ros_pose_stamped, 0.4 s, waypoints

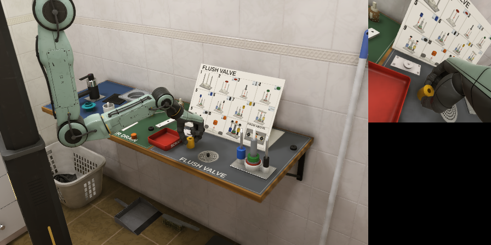R 508 -45 41, 0 0 -100, 100 -1 0, 26, tips 20 32 149, 31 78 150, 8 76 150, -14 48 75. Base. Camera -185 -1135 802, 46 75 -47, 84 -55 -6
pose: {position: {x: 0.5077, y: -0.0451, z: 0.0412}, orientation: {x: 0.712, y: 0.702, z: 0.001, w: 0.000}}
gripper: {position: 0.0260}
thumb: {thumb_x: 0.0198, thumb_y: 0.0322, thumb_z: 0.1486}
index: {index_x: 0.0306, index_y: 0.0783, index_z: 0.1497}
middle: {middle_x: 0.0082, middle_y: 0.0765, middle_z: 0.1503}
ring: {ring_x: -0.0136, ring_y: 0.0485, ring_z: 0.0747}
base: {forward: 0.0000, left: 0.0000, turn_left: 0.000}

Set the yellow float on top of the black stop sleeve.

pose: {position: {x: 0.5169, y: -0.0682, z: 0.0959}, orientation: {x: 0.712, y: 0.702, z: 0.002, w: 0.000}}
gripper: {position: 0.0122}
thumb: {thumb_x: 0.0204, thumb_y: 0.0407, thumb_z: 0.1470}
index: {index_x: 0.0302, index_y: 0.0751, index_z: 0.1490}
middle: {middle_x: 0.0084, middle_y: 0.0720, middle_z: 0.1488}
ring: {ring_x: -0.0136, ring_y: 0.0495, ring_z: 0.0697}
base: {forward: 0.0000, left: 0.0000, turn_left: 0.001}
